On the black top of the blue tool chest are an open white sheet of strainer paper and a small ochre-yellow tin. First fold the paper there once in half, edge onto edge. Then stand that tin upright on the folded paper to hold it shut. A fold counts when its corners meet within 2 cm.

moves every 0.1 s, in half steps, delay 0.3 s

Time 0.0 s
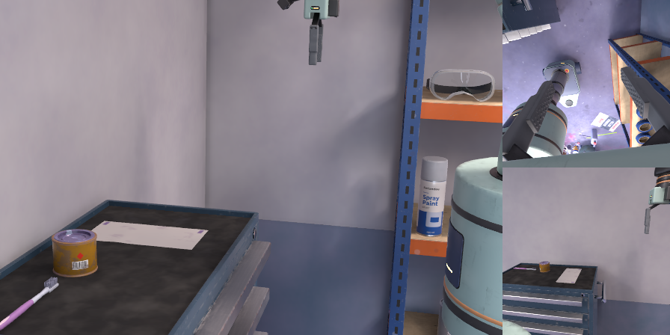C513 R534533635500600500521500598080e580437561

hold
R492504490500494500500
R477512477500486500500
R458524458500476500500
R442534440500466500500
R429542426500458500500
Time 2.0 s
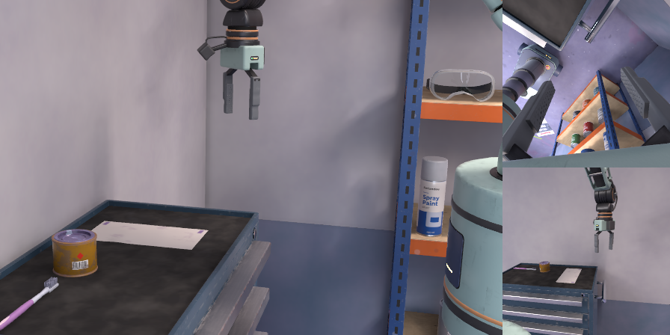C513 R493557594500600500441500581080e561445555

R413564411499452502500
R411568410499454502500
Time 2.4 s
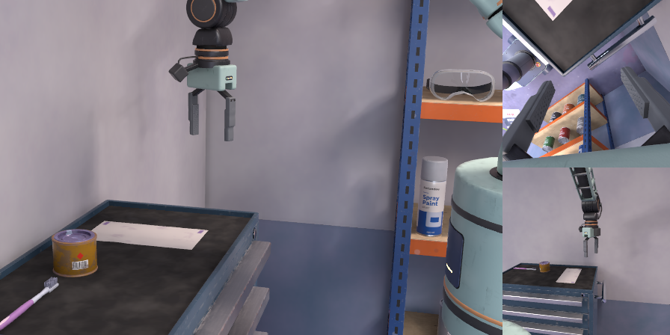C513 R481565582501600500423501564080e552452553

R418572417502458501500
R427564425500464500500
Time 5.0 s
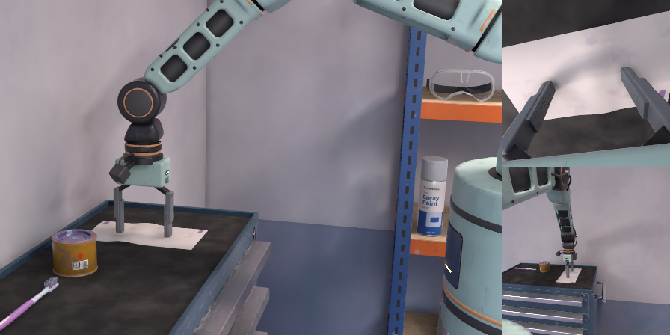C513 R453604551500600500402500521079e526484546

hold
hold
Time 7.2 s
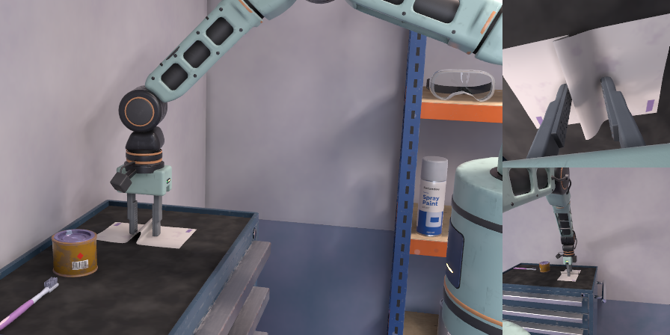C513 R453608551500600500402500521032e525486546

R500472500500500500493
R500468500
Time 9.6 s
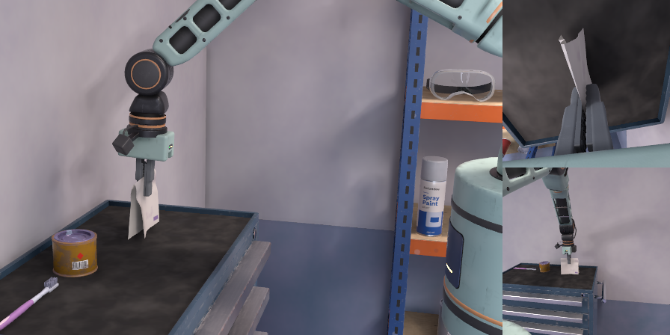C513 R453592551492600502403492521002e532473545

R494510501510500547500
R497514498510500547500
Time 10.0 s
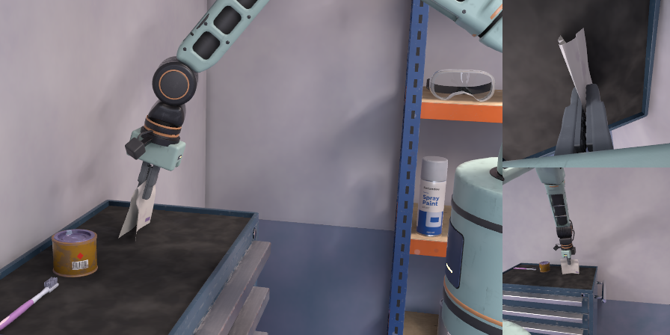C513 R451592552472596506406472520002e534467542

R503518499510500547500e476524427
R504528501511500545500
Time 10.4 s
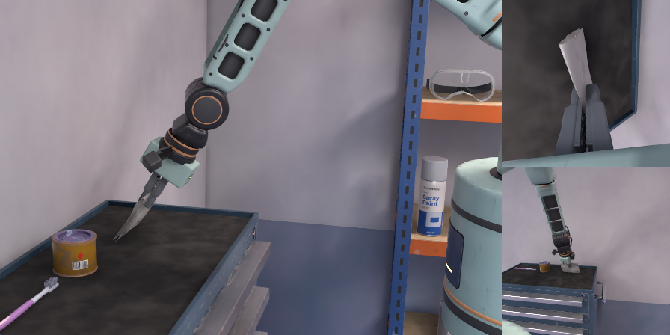C513 R450595552447584511418446518002e533466531

R507534500508500532516
R504514501506500521500
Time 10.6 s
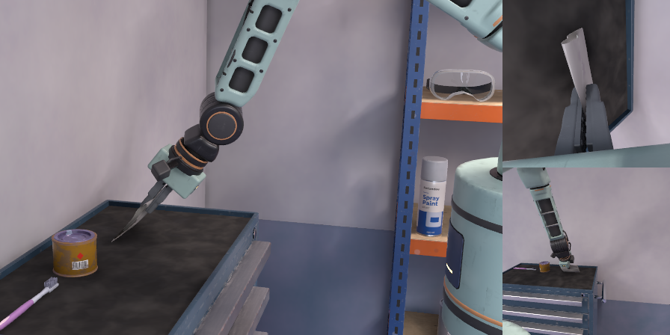C513 R451597551437577513425436516002e531468526

R502494501504500512533
R497476501501500506500
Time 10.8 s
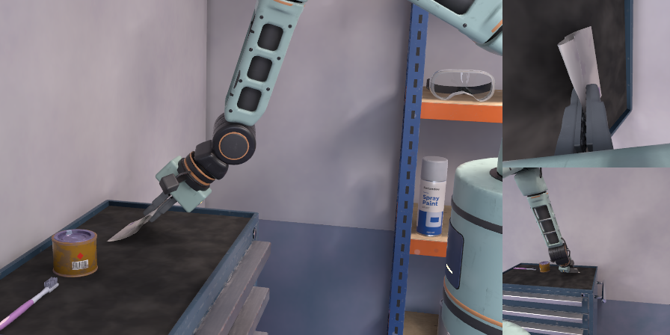C513 R451600552431571514431429515002e528473522

R500472500
R498484499
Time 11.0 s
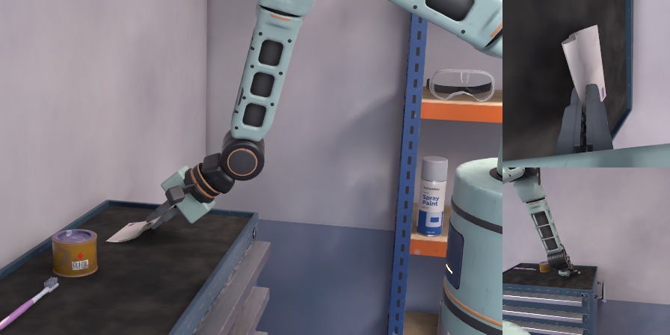C513 R451603552424564516438423513003e526477520

hold
hold
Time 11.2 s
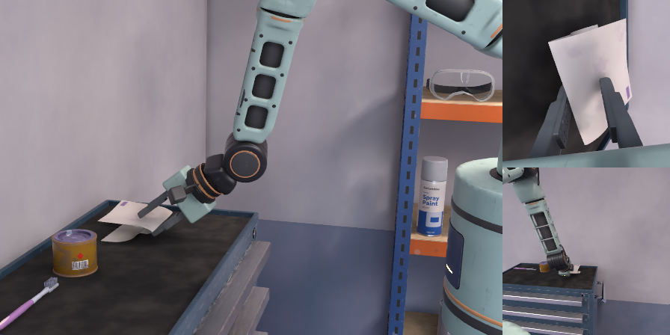C513 R451601552423562516440421513035e526476520

hold
hold
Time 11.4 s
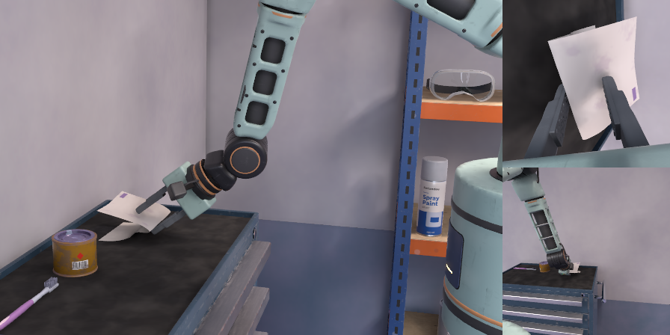C513 R451599552423562516440421513035e527475520

R521498497497500493500
R542496492497500486500
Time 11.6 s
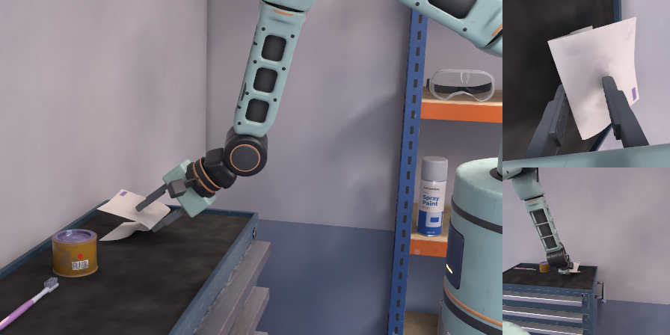C513 R451599552423562516440421513035e527475520

R558494488495500478500
R562488486494500472505
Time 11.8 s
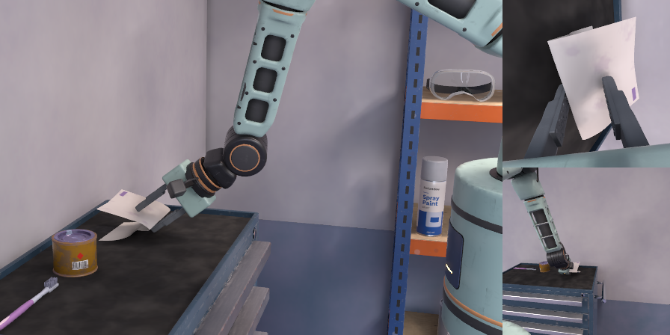C513 R451599552423562516440421513035e527475520

R557476487493500467500
R547460490491500463510
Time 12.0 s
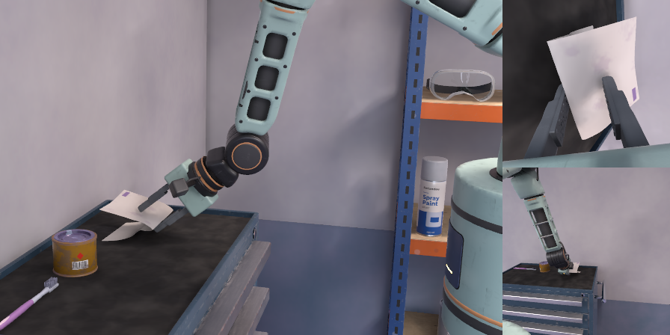C513 R453599551425564516438423513035e528473520

R533438493492500458500
R523422494490500453508
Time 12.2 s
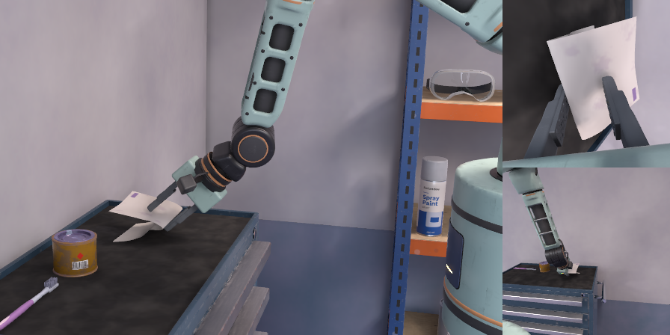C513 R458598550429569515433428514035e530469520

R509414487490500450500
R493414474490500450511
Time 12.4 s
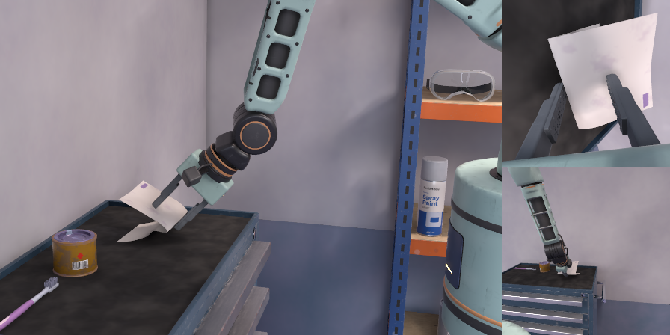C513 R462596549436576514426435516045e534464522

R466428446490500453500
R440446420491500456510
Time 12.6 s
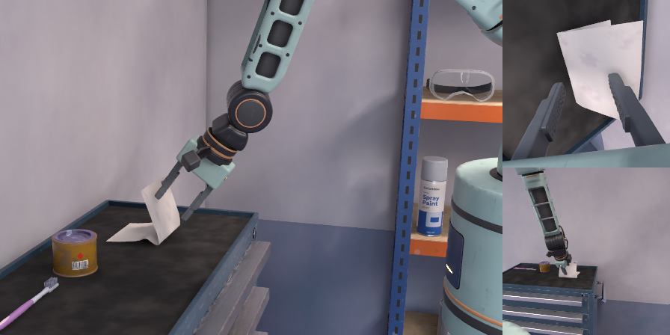C513 R464591548445583511419444517053e539457526

R423464399490500460500e453548483
R415474389491500463506
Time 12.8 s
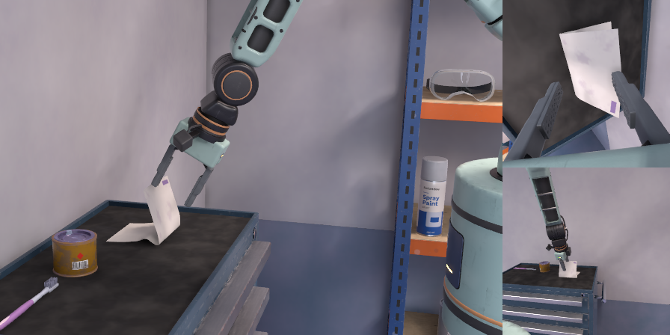C513 R465584547457590509412456519064e544453532

R413486385492500466500
R412500387492500468500
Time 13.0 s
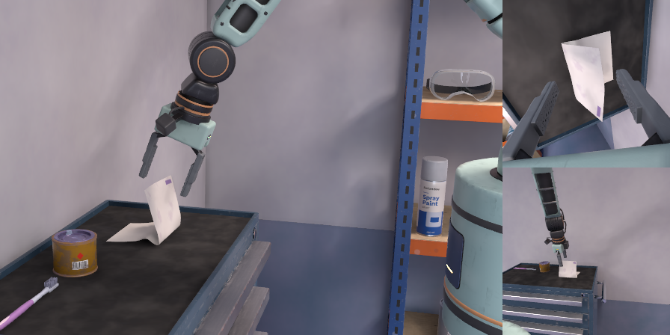C513 R461579542469595507407468520074e544453535

R414520390494500472500
R419534398495500478500
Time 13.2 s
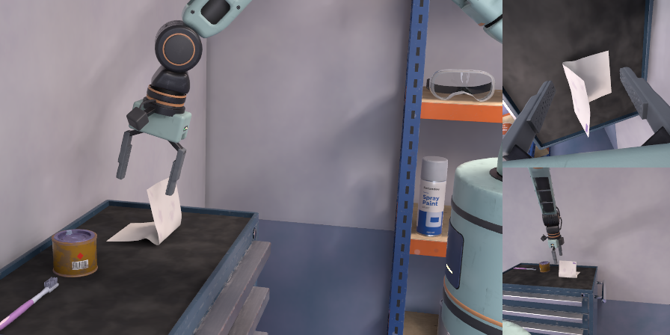C513 R454577534479598505405478521080e540458533

R429538412497500483500
R444534429498500489500
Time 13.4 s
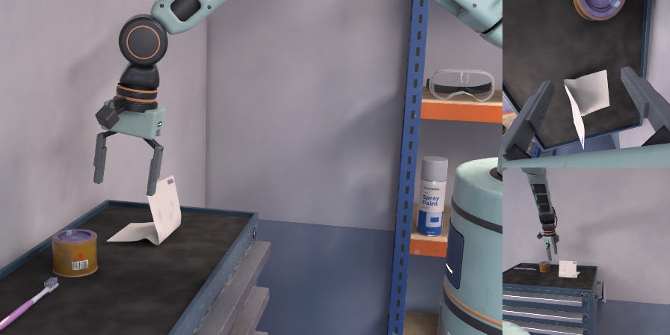C513 R447576525488599503403487521080e533465529

R463524454
hold
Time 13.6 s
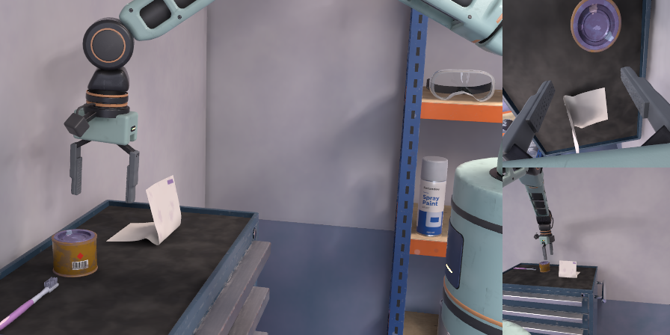C513 R440579516495600501402495521080e527475525

hold
hold
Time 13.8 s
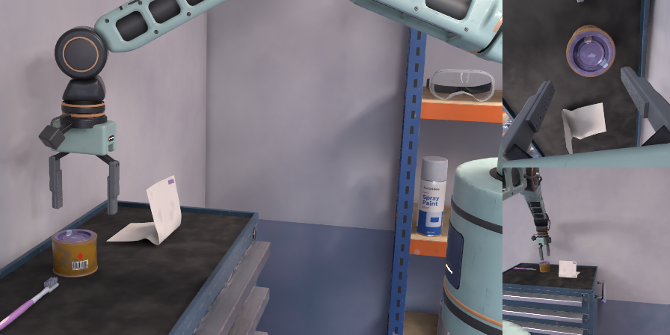C513 R435582510499600501402499521080e522485521

hold
hold
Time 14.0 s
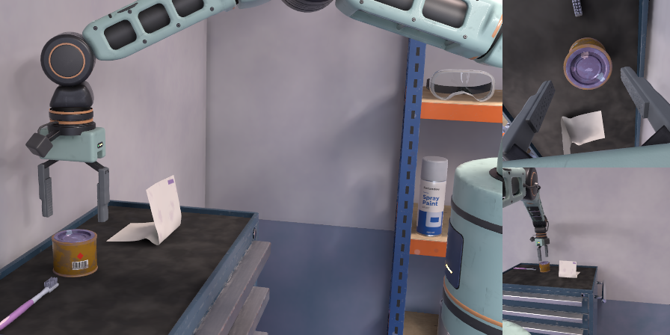C513 R433583508500600501402500521080e521490519

R499518502
R498538503
R499560504
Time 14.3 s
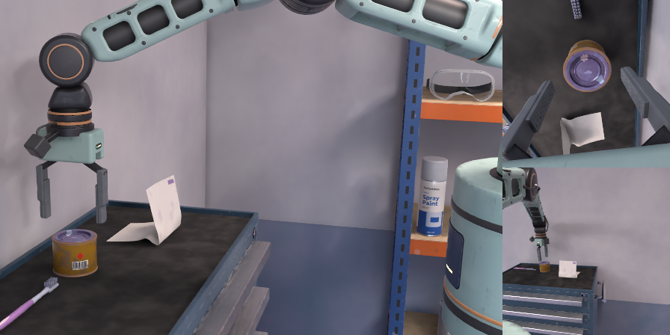C513 R433584507500600500402500521080e520490519

R499570502
R502570501
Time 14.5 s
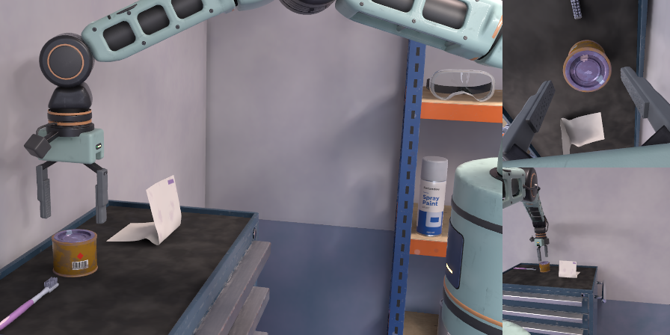C513 R433584507500600500402500521080e520491519

R500562500
R500544500
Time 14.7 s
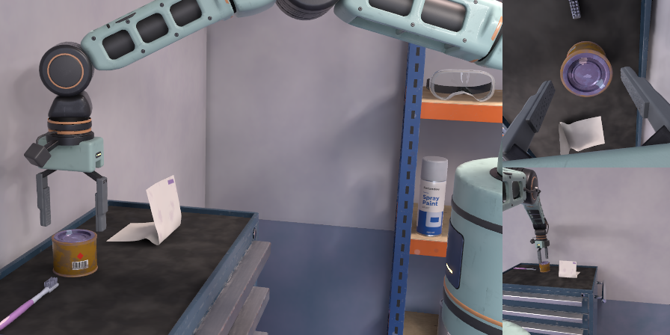C513 R432588507500600500402500521080e520493519

hold
hold
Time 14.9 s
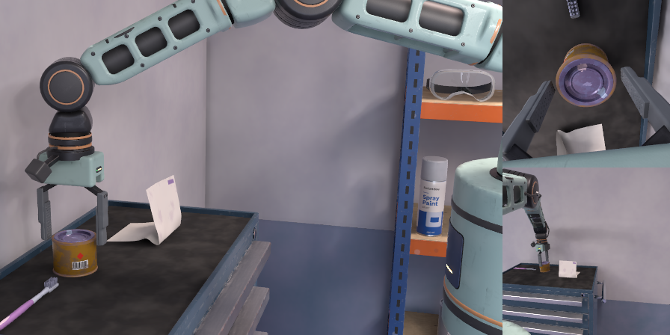C513 R432594507500600500402500521080e519497519

R500500500500500500480
hold
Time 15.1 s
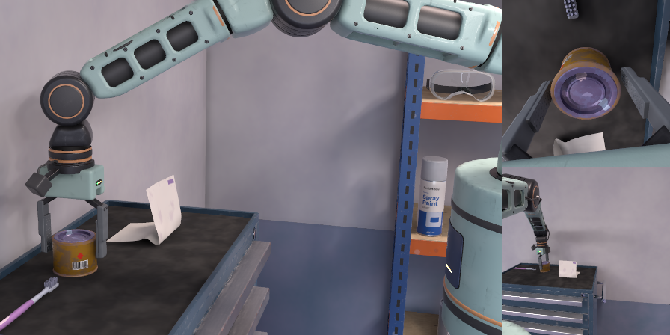C513 R432598507500600500402500521080e518499519

hold
hold
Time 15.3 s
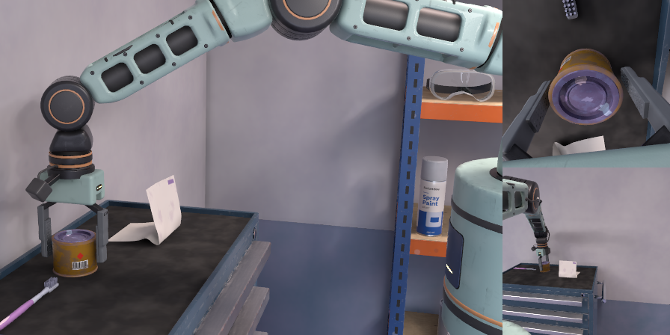C513 R432600507500600500402500521080e518500519

hold
hold
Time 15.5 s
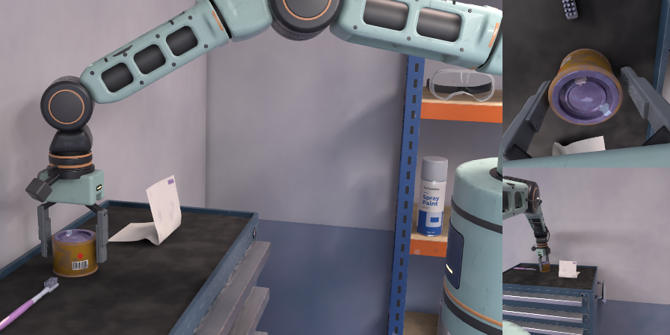C513 R432600507500600500402500521077e518500519

R503498499
R503498499500500500490
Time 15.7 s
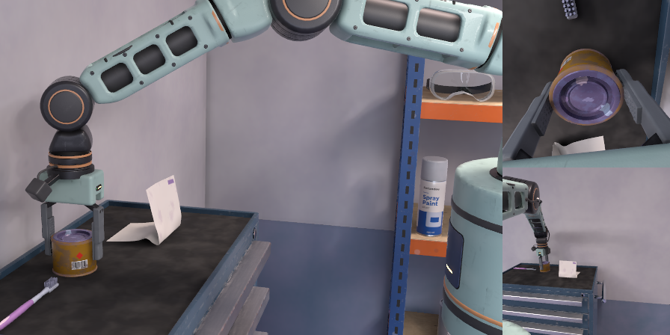C513 R432600507500600500402500521068e518500519

hold
hold
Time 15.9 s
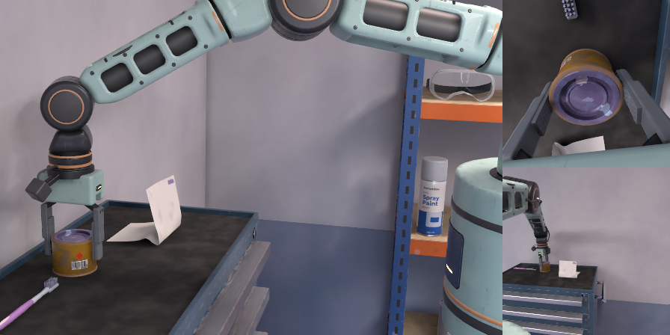C513 R432600507500600500402500521068e518500519

hold
hold
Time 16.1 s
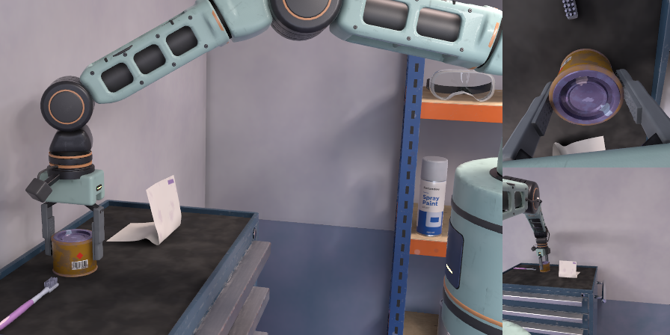C513 R432600507500600500402500521068e518500519

hold
hold
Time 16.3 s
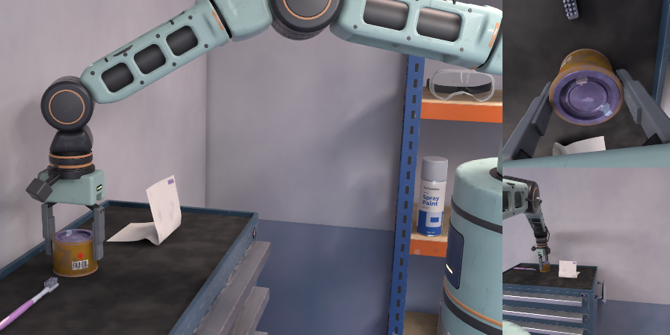C513 R433600507500600500402500521067e518500519

hold
hold
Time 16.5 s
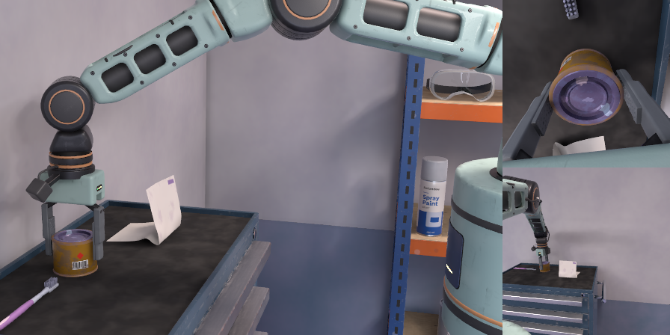C513 R433600507500600500402500521067e518500519

hold
R502476501
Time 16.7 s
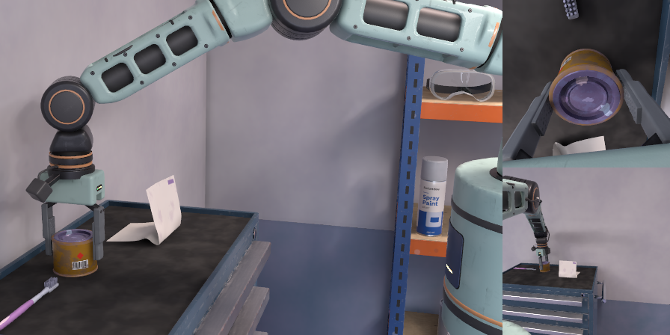C513 R433600507500600500402500521067e518500519

R503454502
R507424507
R516404515
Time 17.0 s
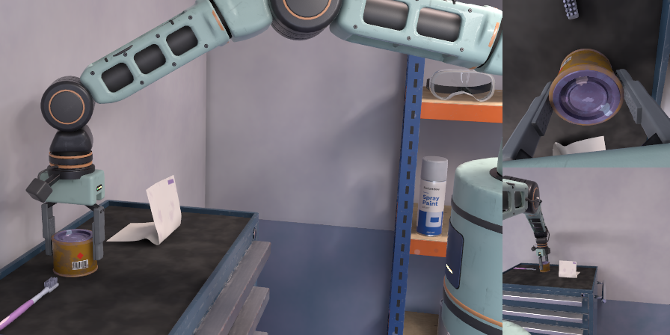C513 R433600507500600500402500521067e518500519

R531390530
R548388546
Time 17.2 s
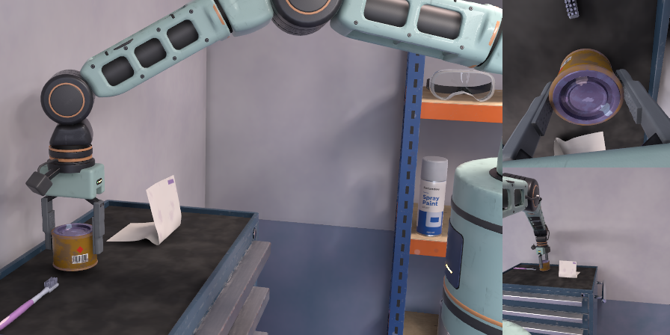C513 R433596508500600500402500521067e518498519

R567398561
R584416572
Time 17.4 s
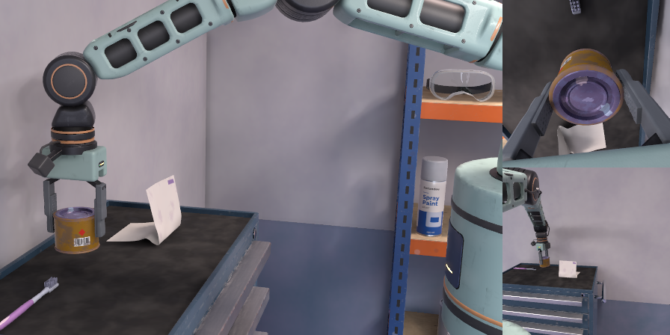C513 R434588509500600501402500521067e520493520

R600438578
R609458582
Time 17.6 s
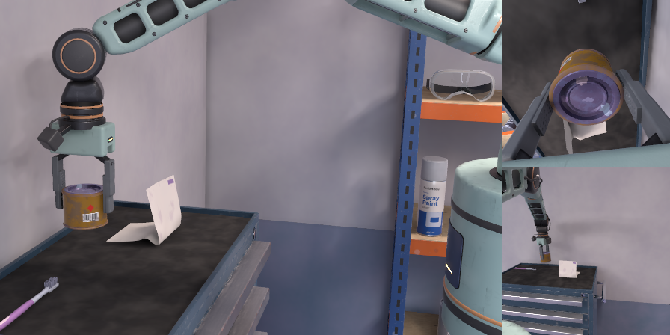C513 R437580512500600500402499521067e523484522

R607476588
R598490591
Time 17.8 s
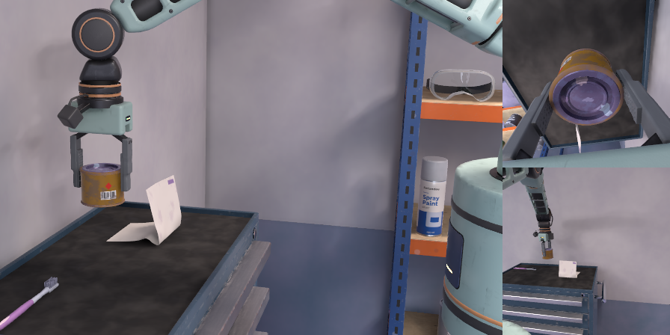C513 R442575516500600500402499521067e527475526

R579502591
R558508586
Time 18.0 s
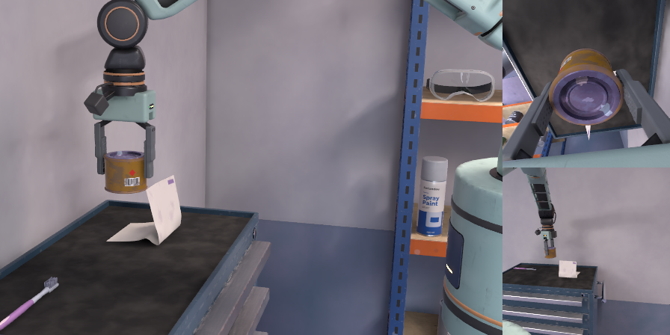C513 R452570524499600500402499521067e533466530

R535516578
R516520570
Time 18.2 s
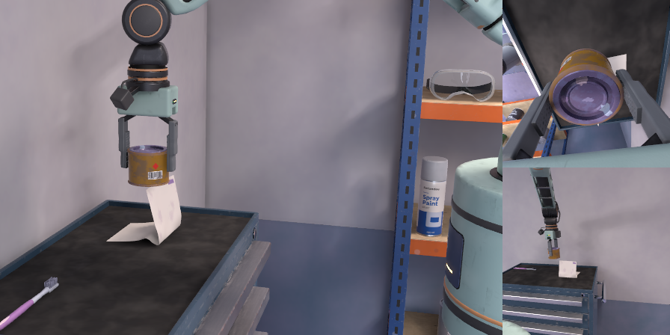C513 R460570532500600500402499521067e538459534

R495524559
R478524548
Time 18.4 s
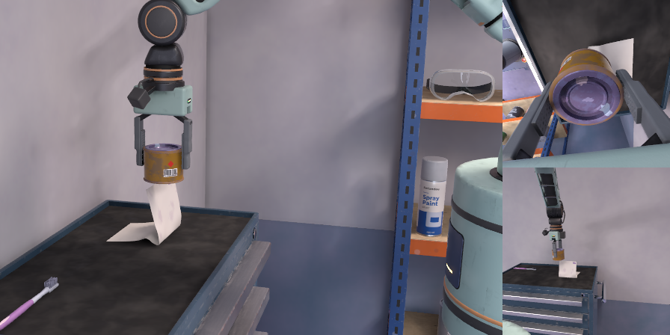C513 R464570538500600500402500521067e542456537

R463522533
R453522524
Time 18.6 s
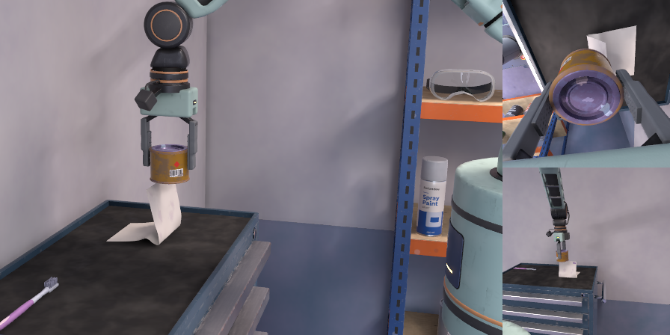C513 R465572544500600500402500521067e542457540

R450524517
R453524512
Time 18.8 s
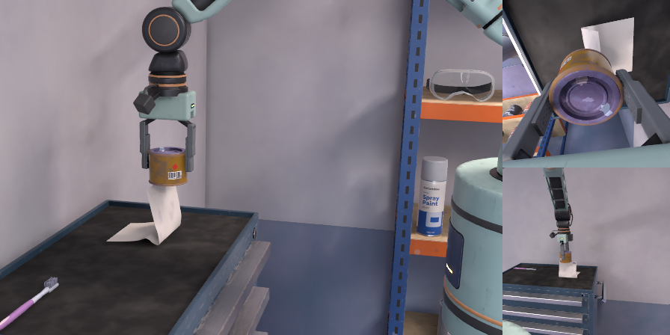C513 R463574548500600500402500521067e541459543

R468518508
hold
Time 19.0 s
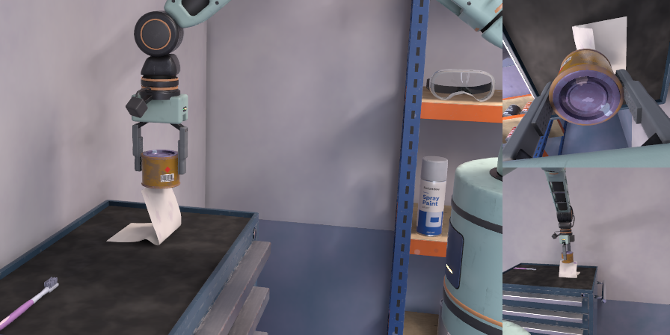C513 R460576549500600500402500521067e539462544

hold
R498498499
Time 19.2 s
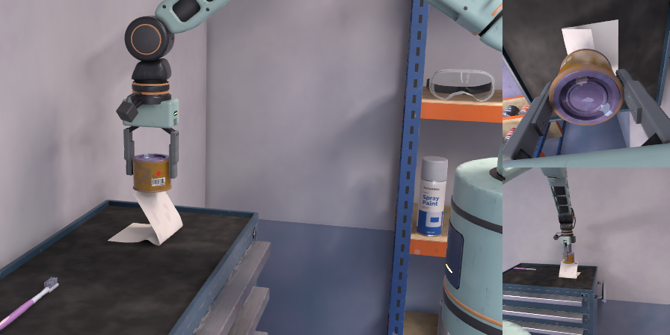C513 R456578550500600500402500521067e536466544

hold
hold
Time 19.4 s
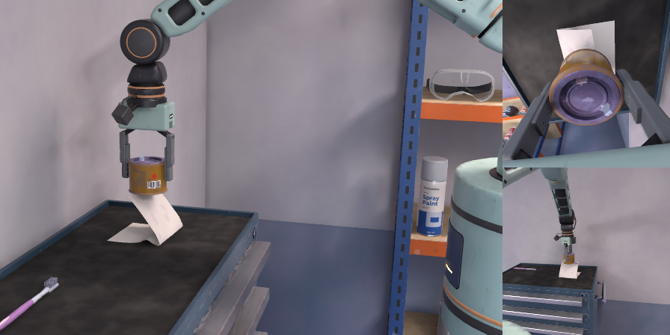C513 R455579551500600500402500521067e535468544

hold
R492516502
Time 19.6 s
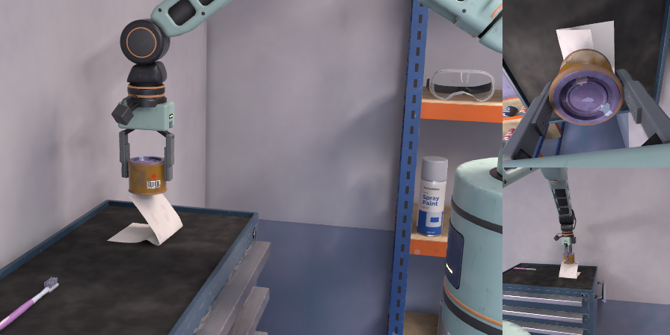C513 R455579551500600500402500521067e534468544

R485536504
R483558503
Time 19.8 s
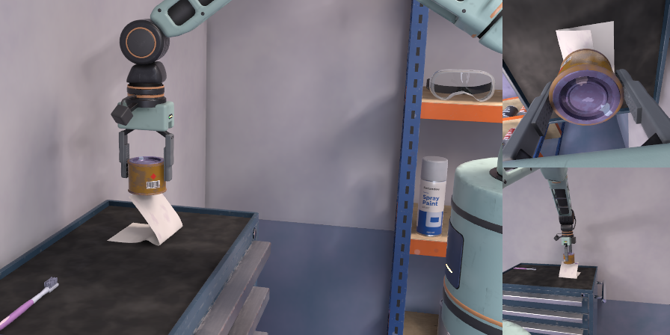C513 R455579551500600500402500521067e534468544

R489568502
R494568501
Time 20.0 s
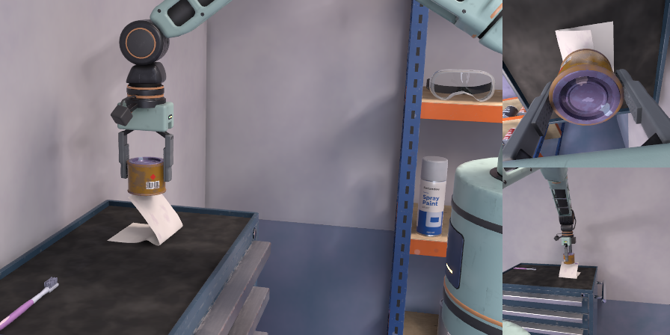C513 R454580551500600500402500521067e534469544

R497564501
R500556500
